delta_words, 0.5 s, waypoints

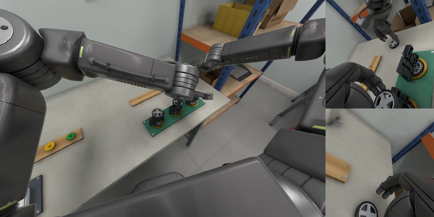R 172 388 503, 1 100 0, -24 0 97, 62, tips 13 0 105, 20 74 105, 5 76 105, -8 34 55, -18 33 50. L 63 337 296, 0 100 2, -8 2 -100, 41, tips 13 -9 105, 20 -63 105, 6 -63 106, -8 -34 52, -17 -33 48. Base. Camera 1224, 0 80 60, 100 0 0

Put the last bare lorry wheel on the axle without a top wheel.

R down 24 away 1 tipaway 0 close 17t500508500i500489500m500490500r500500500l500500500 L right 0 tipaway 0 open 24t500509500i500486500m500485500r500500502l500500501 B500500500
